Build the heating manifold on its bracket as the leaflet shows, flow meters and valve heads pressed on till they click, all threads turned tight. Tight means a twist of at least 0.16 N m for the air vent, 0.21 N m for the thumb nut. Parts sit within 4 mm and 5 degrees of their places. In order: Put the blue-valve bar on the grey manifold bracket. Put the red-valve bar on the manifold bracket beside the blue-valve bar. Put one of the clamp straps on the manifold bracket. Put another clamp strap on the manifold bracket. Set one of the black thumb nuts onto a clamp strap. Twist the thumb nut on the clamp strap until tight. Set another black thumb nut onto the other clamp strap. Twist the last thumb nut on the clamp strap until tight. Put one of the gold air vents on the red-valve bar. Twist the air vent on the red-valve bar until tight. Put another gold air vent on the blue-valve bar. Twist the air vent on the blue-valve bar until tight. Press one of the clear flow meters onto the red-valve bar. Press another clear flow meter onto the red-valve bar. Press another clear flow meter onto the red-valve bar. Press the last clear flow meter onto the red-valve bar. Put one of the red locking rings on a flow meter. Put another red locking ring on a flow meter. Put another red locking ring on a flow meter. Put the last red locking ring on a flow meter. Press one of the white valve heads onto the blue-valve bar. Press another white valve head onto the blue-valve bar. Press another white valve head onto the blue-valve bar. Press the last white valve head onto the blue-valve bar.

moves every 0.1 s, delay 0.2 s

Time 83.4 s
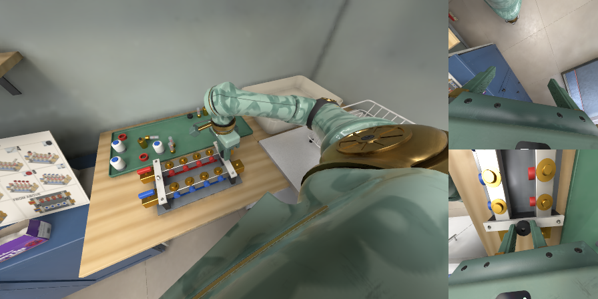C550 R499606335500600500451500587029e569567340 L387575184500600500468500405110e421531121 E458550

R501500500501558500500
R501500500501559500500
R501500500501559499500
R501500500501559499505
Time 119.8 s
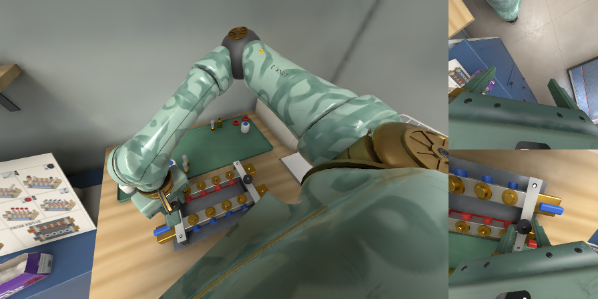C550 R464606289500600500440500420037e509529342 L387575184500600500468500405110e421531121 E458550

R501500500499442500500
R501500500499442500500
R500500500499442500500e503517501
R500500499500441499500
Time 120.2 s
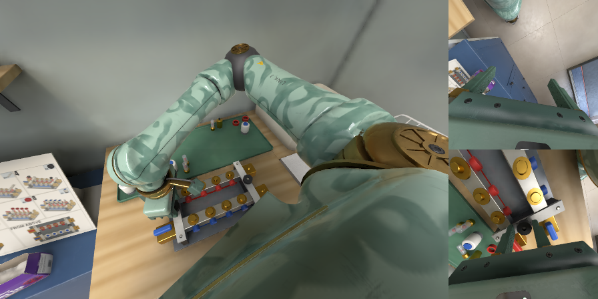C550 R464606289500600500519500402037e510536343 L387575184500600500468500405110e421531121 E458550

R500500499500442499500
R500500499499442500500e503518500
R500500500499441500500
R500500500499442500500e503519499
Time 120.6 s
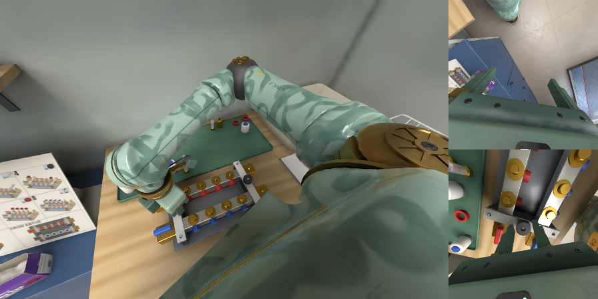C550 R464606289500600500586500449037e511542343 L387575184500600500468500405110e421531121 E458550

R500499500500441499500
R500500500500441499500
R500500500499442500500e504519497
R500500500499442500500
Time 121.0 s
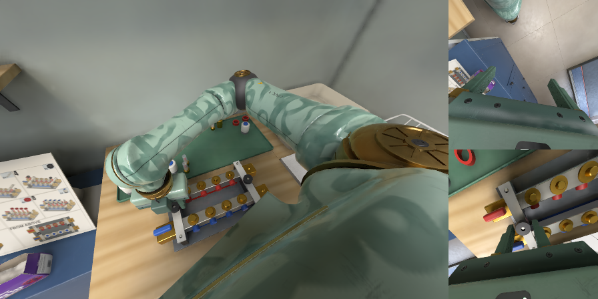C550 R464605289500600500595500530037e512550343 L387574184500600500468500405110e421531121 E458550

R501500500499442500500
R500500499499442499500e502519495
R500500499500442499500
R500500499500441500500
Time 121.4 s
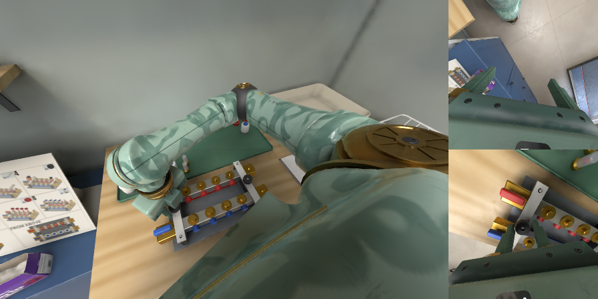C550 R463606289500600500541500591037e513557341 L387575184500600500468500405110e420531121 E458550

R500500499499442500500e502519494
R500499500499442500500
R500499500499442500500
R500500499500441499500e501519491
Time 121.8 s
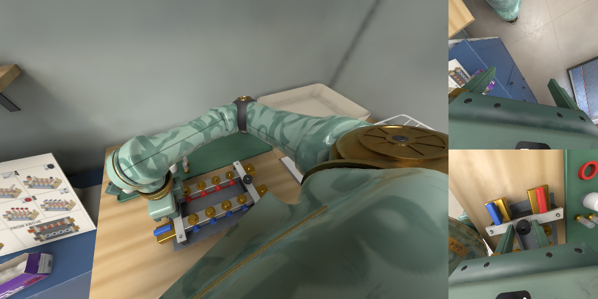C550 R463606289500600500460500592037e514565339 L387575184500600500468500405110e420531121 E458550

R500500499500445499496
R500500500500465500500
R500500500500487500496
hold
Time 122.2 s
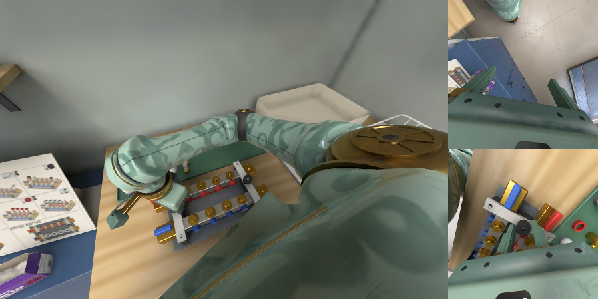C550 R463606289500600500406500535033e514573336 L387575184500600500468500405110e421531121 E458550

R500500501500501500496
hold
R500500501500500500496
hold
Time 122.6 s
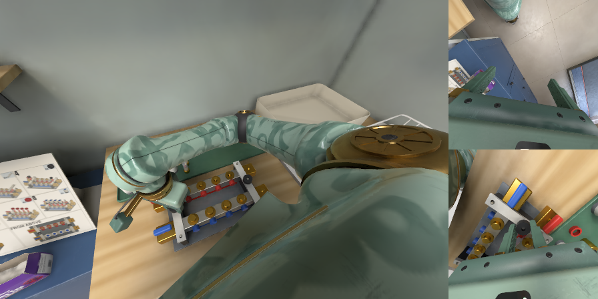C550 R464606289500600500405500531029e515574335 L387575184500600500468500405110e420531121 E458550

hold
R500500501500524500500
R500500501501548500500e499486508
R500500501501559500500
R501500501501559500500
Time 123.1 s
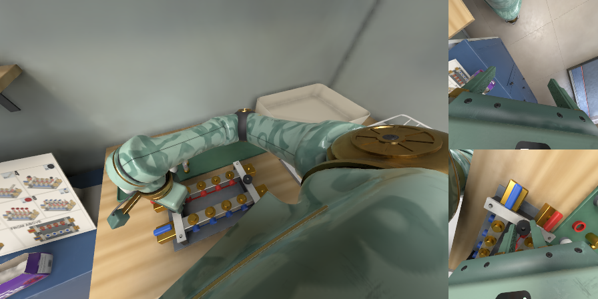C550 R463606289500600499413500550028e515573336 L387575184500600500468500405110e420531121 E458550

R501500501501559501505e499482508
R501500501501559500500
R501500501502560500500
R501500501502559500500e497481505
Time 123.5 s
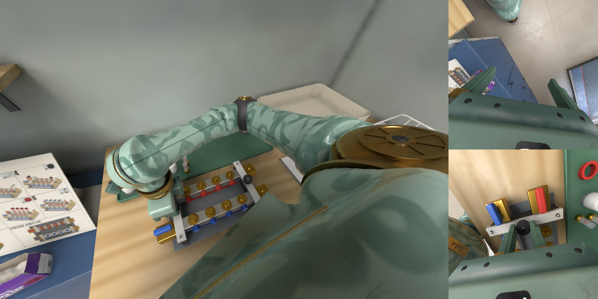C550 R463606289499600499480501598028e514565339 L387575184500600500468500405110e421530121 E458550

R501500501501559500500
R502500500501559500500
R502500500501558500500e497482503
R501500500501558500500
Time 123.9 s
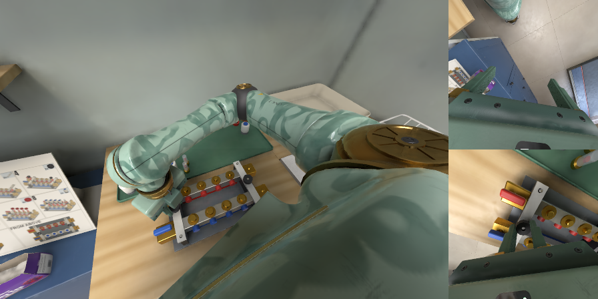C550 R463606289499600499561501580028e514558341 L387575184500600500468500405110e421531121 E458550

R501500500501559500500
R501500500501558500500e496483501
R501500500501560500500
R501500500501560500500
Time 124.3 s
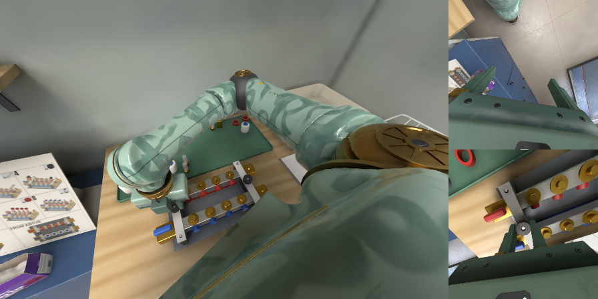C550 R463606289499600500600501508028e512550343 L387575184500600500468500405110e420531121 E458550

R501500500501559500500e497484500
R501500501501558500500
R500500501501559501500
R500500501502559501500
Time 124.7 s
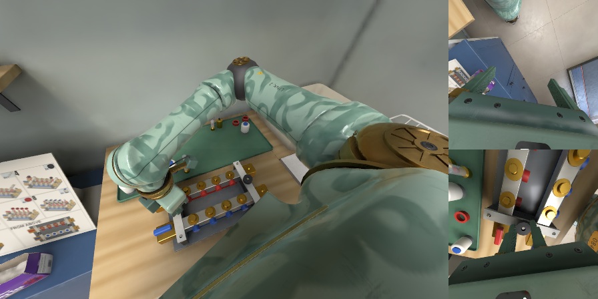C550 R463606289500600500572500431028e511543343 L387575184500600500468500405110e421531121 E458550

R500500501502558500500e495485498
R500500502502559500500
R500500502502558501500
R500500502502558501500
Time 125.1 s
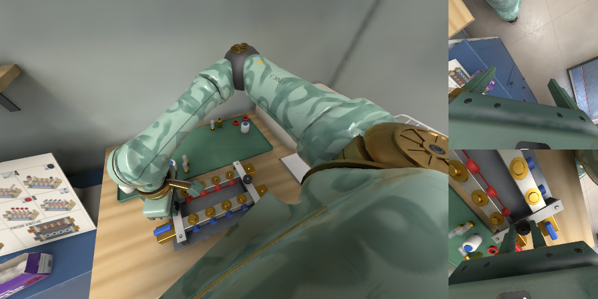C550 R464606289500600499495499400028e510536343 L387575184500600500468500405110e420530121 E458550

R500500502502559500500e497484498
R500500503502555500510
R501500503501534500509
R501500501501508500500
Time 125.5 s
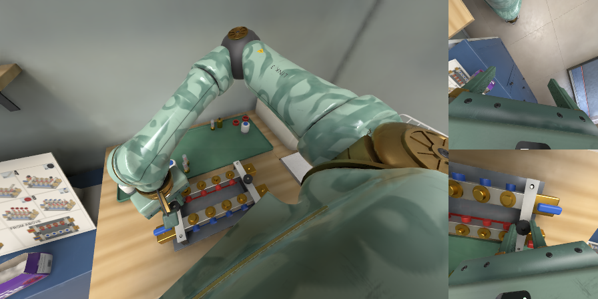C550 R464605288500600499423500437031e508529342 L387574184500600500468500405110e421530121 E458550

R501499500500476500500
R500499499499454500500
R500500499499444499500e503518503
R500500500499441499500
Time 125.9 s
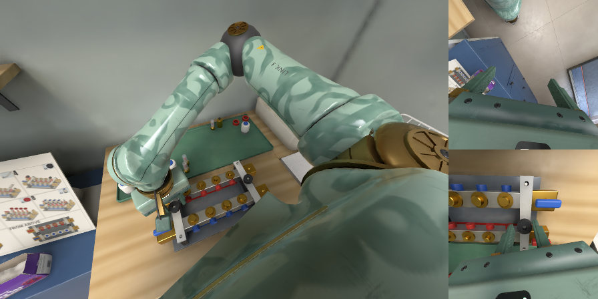C550 R464605289500600500424500435037e508527341 L387574184500600500468500405110e421530121 E458550

R500500500499441499500
R500500500499441500500
R500500500499441500500e503517502
R500500499500442500500
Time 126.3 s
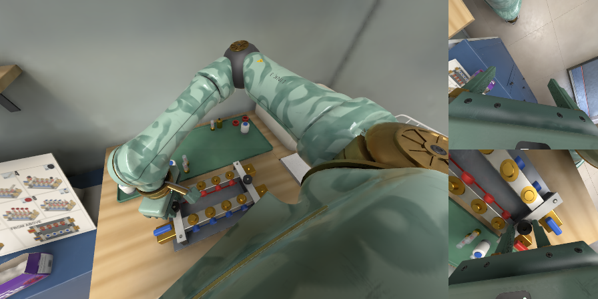C550 R463606289501600500498500400037e509535342 L387575184500600500468500405110e420531121 E458550

R500500499500442500500
R500499499499442499500e503517500
R501500500499441499500
R500500500499441500500
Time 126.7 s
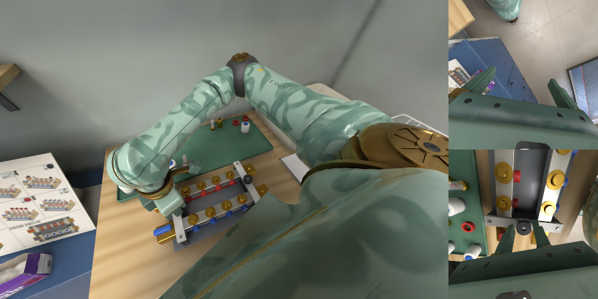C550 R463606289500600500573500432037e511541343 L387574184500600500468500405110e421531121 E458550

R500501500499441500500
R500500500500442500500e502518498
R500500500500442500500
R500500499499442499500
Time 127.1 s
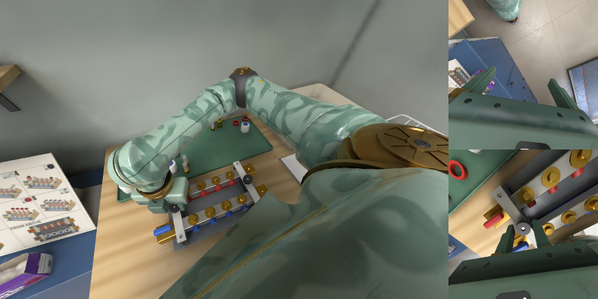C550 R463606289500600500599500510037e512548343 L387575184500600500468500405110e420531121 E458550

R500500499499441499500e502518497
R500500499499441500500
R500499500500441500500
R501499500500442500500e502518495
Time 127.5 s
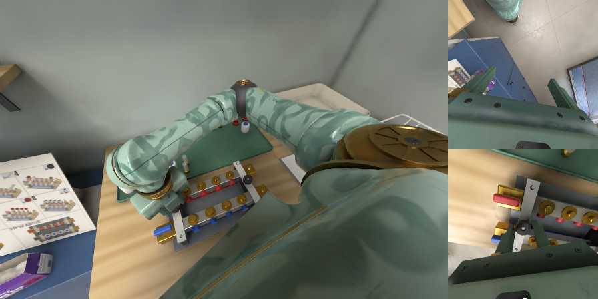C550 R463606289500600500559500580037e513555342 L387575184500600500468500405110e421531121 E458550

R500500499499442500500
R500500499499441499500
R500500500500441499500e502518493
R500500500500441500500
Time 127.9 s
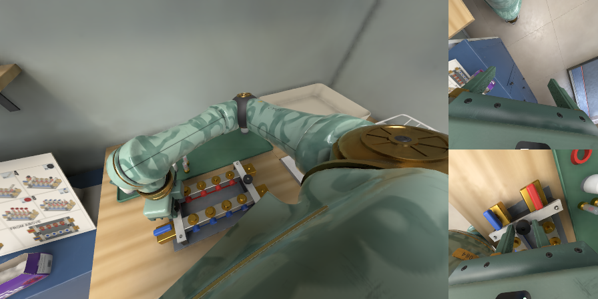C550 R463606289500600500480500598037e514563340 L387575184500600500468500405110e421531121 E458550

R500500499499442500500
R500500500499445499496e501518492
R500500500500466499500
R500500500500487500496
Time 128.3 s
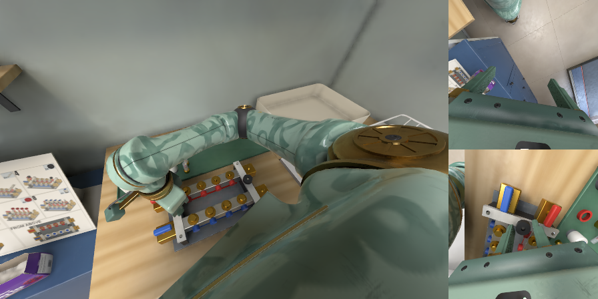C550 R463606289500600500413500550037e515571337 L387575184500600500468500405110e420531121 E458550

hold
R500499500500500500496
hold
R500499500500500500496
hold
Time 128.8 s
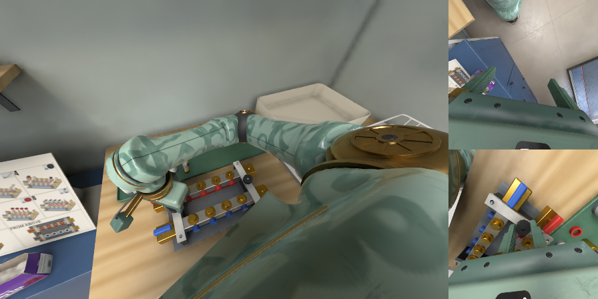C550 R464606289500600500405500530029e515574335 L387575184500600500468500405110e421531121 E458550

hold
R500499500500524500500
R500499500501548501500
R500499501501558501500e499482508
R500500501501558500500
R501500501501559500500
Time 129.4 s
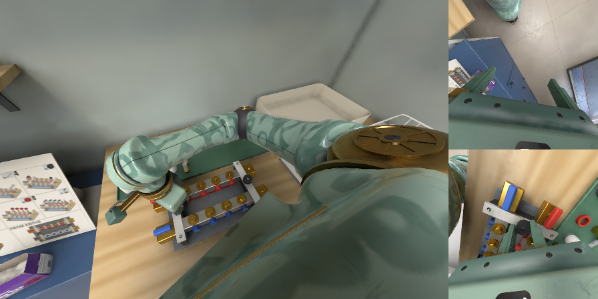C550 R463606289500600499420500560029e514570337 L387575184500600500468500405110e420531121 E458550

R501500501501558500500e498481507
R501500501502559500500
R501500501502559500500e496482505
R501500500502559500500
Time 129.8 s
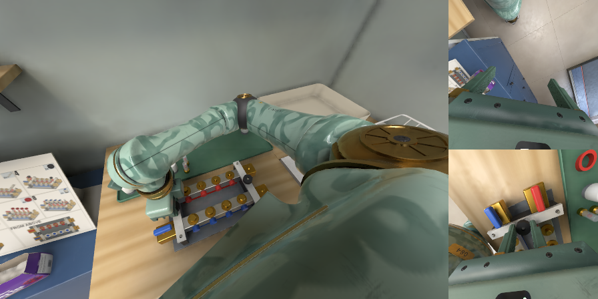C550 R463606289500600499491501600029e514563340 L387575184500600500468500405110e420531121 E458550

R501500500502558500500
R501500500501558500500e497482503
R501500500501559500500
R501500500501560500500e498485502
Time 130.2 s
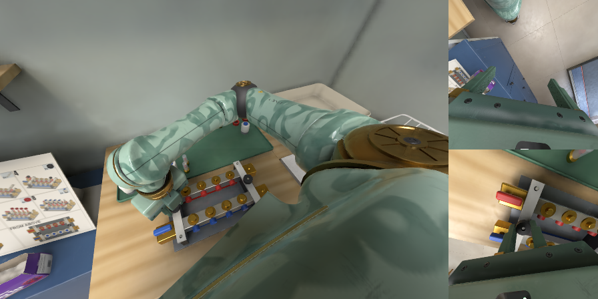C550 R463606289499600500568501573029e513555342 L387574184500600500468500405110e421531121 E458550

R501500500501558500500
R501500501501559500500
R501500501501559500500
R501500501501559500500e497484500
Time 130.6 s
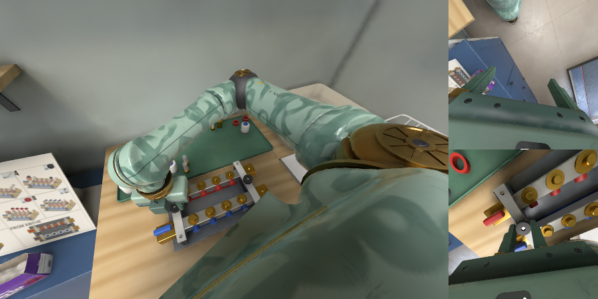C550 R463606289500600500600500497029e512549343 L387575184500600500468500405110e421531121 E458550

R501500501502559500500
R501500501502559500500
R501500501502558501500e497484499
R501500501502559501500
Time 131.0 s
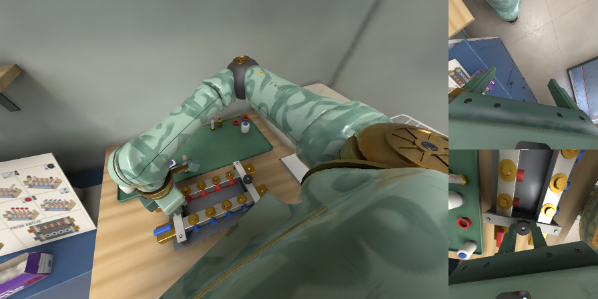C550 R463606289500600499564499423029e511541343 L387575184500600500468500405110e421531121 E458550

R501499502502558500500
R501499502501558500500e496484497
R501499502502559500500
R501499502502559500500
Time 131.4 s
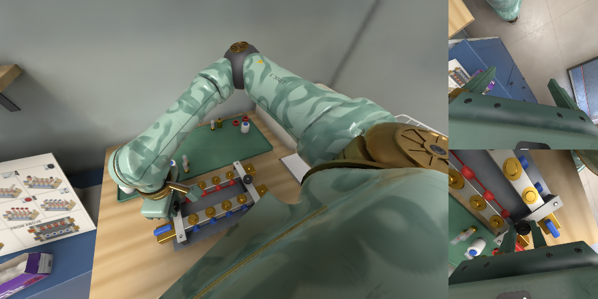C550 R463606289500600499485499401029e509534342 L387575184500600500468500405110e421531121 E458550

R501499503502554500510e497484496
R501499503502534500508
R500499501501507500500
R500500499500477500500
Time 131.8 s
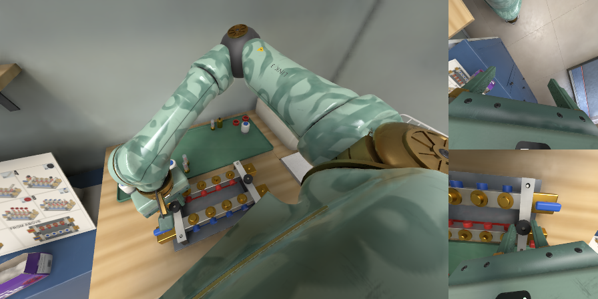C550 R464606289500600499417500444039e508528341 L387575184500600500468500405110e421531121 E458550

R500500499500454500500
R500500500499443500500e503518503
R501500500499441499500
R500500500499441499500
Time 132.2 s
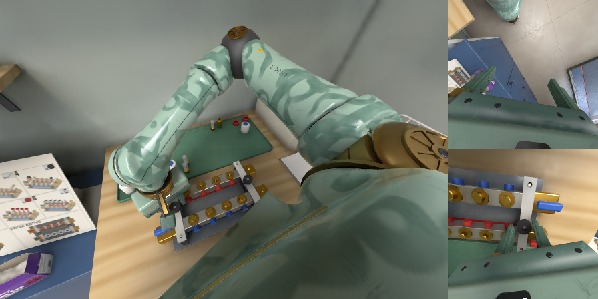C550 R463606289500600500431500427037e508529341 L387575184500600500468500405110e421531121 E458550

R500500500500441500500e503517502
R500500499499442500500
R501500499499442499500
R500500500499441499500e502517500
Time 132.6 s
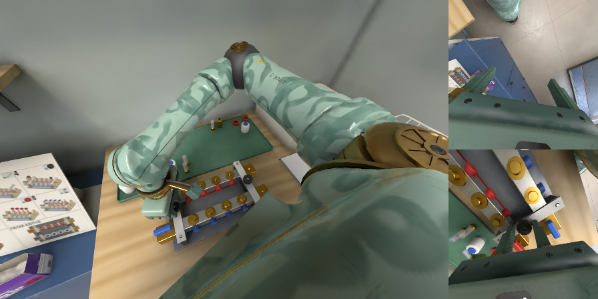C550 R463606289500600500510500400037e510536343 L387575184500600500468500405110e421531121 E458550

R500499500500442500500
R500500500499442500500
R500500499499441500500e503518499
R500500500499441499500
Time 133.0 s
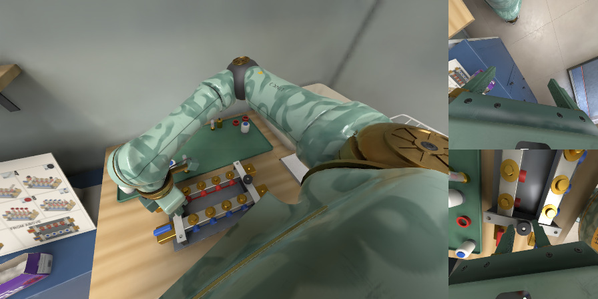C550 R464606289500600500581500441037e511543343 L387575184500600500468500405110e421531121 E458550

R500500500500441500500
R500500500500441500500e502517498
R500500499499441500500
R500500499499442499500
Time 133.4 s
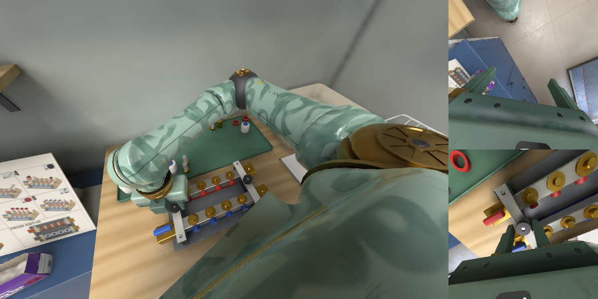C550 R463606289500600500598500521037e512550343 L387575184500600500468500405110e421531121 E458550

R500500500500441499500e502518496
R500499500500441500500
R500499499499441500500
R501500499499441500500e503519495
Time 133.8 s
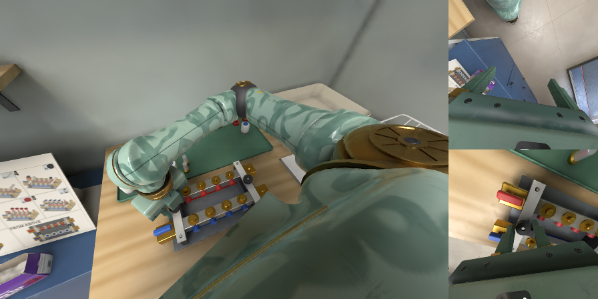C550 R463606289500600500549500587037e513557341 L387575184500600500468500405110e421531121 E458550

R500500500499441499500
R500500500499442499500
R500500499500445500496e502518492
R500500499500465500500
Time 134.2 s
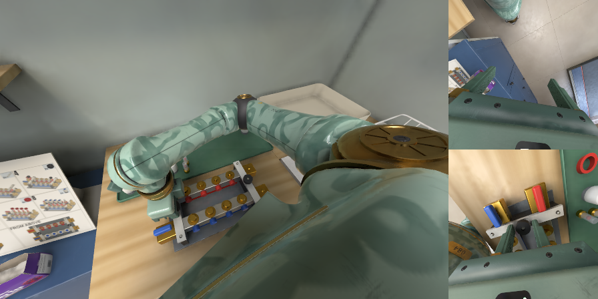C550 R464606289500600500467500594037e514565339 L387575184500600500468500405110e421531121 E458550

R500500500500486500496
hold
R500500500500501500496
hold
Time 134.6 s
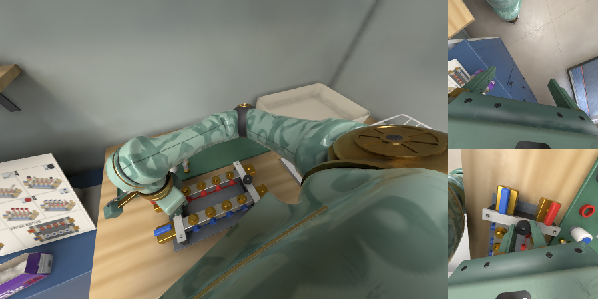C550 R463606289500600500424500564029e514570337 L387575184500600500468500405110e420531121 E458550

hold
hold
R500500501500524500492
R501500501501547501500e499486506
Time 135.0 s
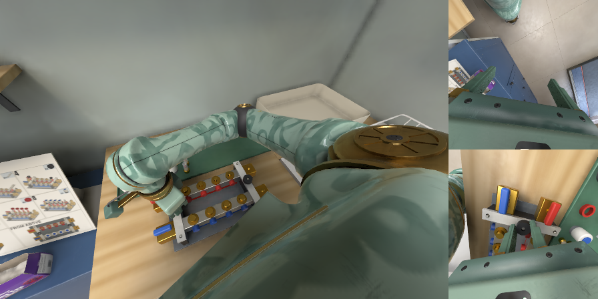C550 R463606289500600500424500565028e514570337 L387575184500600500468500405110e420531121 E458550

R501500501501558501500
R501500501501560500500
R501500500501560500500e497481506
R501500500501560500500
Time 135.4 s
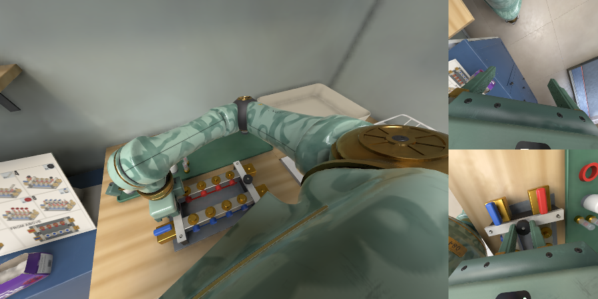C550 R463606289500600499477500597027e514565339 L387575184500600500468500405110e421531121 E458550

R501500501501559500500
R501500501502559500500e497482504
R501500501502559500500
R501500501502559500500
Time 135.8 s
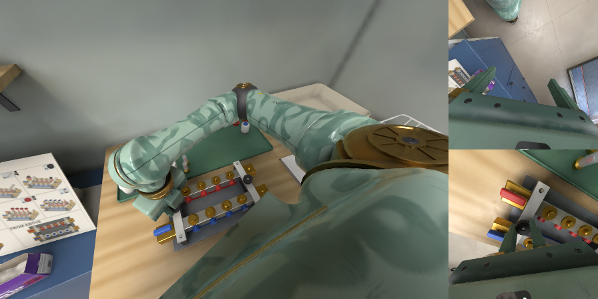C550 R463606289499600499559501581027e514557342 L387575184500600500468500405110e421531121 E458550

R501500501501559500500e496482502
R501500501501558500500
R501500501501559500500
R501500501501559500500e497485500
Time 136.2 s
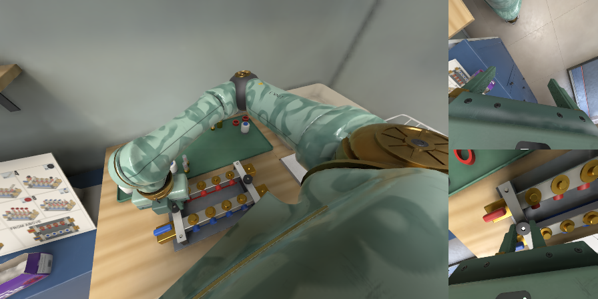C550 R463606289499600500600501509027e513550343 L387575184500600500468500405110e421530121 E458550

R501500501502560500500
R501500501502559500500
R501500501502559500500
R501500501502558500500e496484499
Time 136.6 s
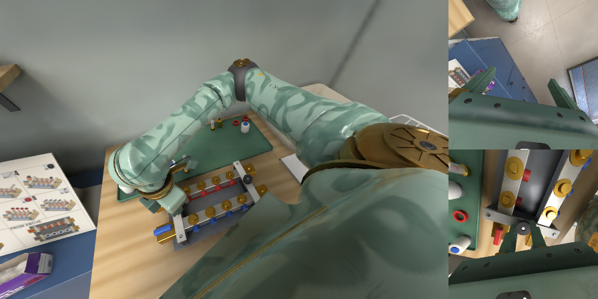C550 R463606289500600499572500431027e511544343 L387575184500600500468500405110e421531121 E458550

R501500502502559500500
R501500502502560500500
R501500502503560500500
R501500502503560500500e494483496
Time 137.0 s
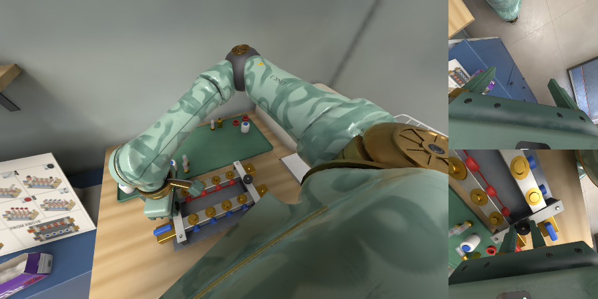C550 R463606289500600498497498400027e510537343 L387575184500600500468500405110e421531121 E458550

R501500502503560499500
R501500503502556499500
R501500503502536499500
R501500503502516499500
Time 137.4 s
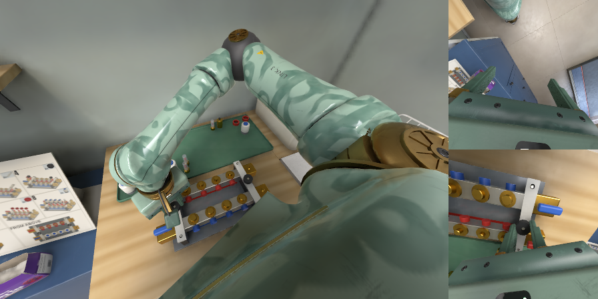C550 R463606288499600499424499435027e509530342 L387575184500600500468500405110e421531121 E458550

hold
hold
R501500503501502499510
hold
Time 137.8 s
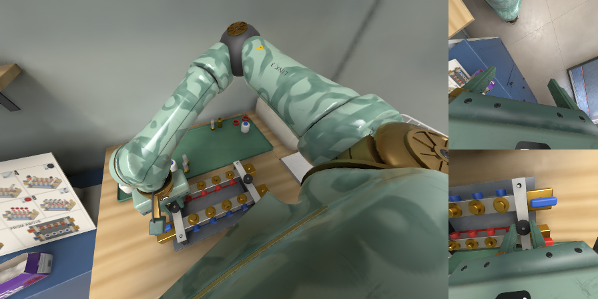C550 R463606288499600499412499453027e508527341 L387575184500600500468500405110e421531122 E458550

hold
hold
hold
hold
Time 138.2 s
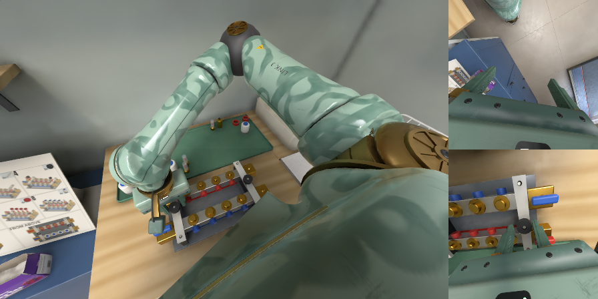C550 R463606289500600499411500454037e508527341 L387574184500600500468500405110e421531121 E458550

hold
hold
R500487500
R501476503500501500500
R506477518500504500500
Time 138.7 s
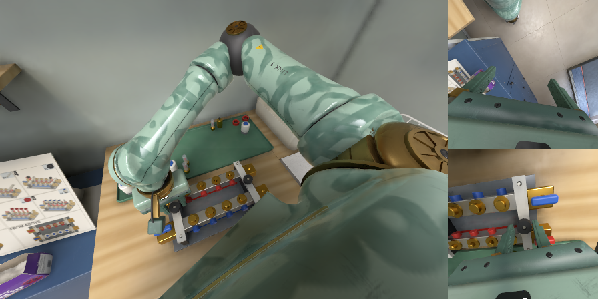C550 R464606289500600500411500454037e508527341 L387574184500600500468500405110e421531121 E458550

R511487535500508500500
R515496546500510500500e543503517
R516501549500510500503
R515503550500510499500
